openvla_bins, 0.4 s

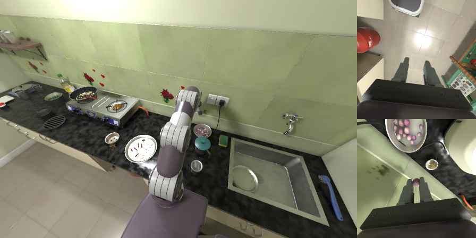R 119 -63 952, 4 39 92, -85 50 -18, 18. L -498 551 387, -7 68 73, -26 69 -67, 39. Base. Head -69 46. Camera 867, 0 -70 -72

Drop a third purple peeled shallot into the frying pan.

58 107 111 129 97 74 44 128 128 128 128 128 128 106 128 128 128 128 128
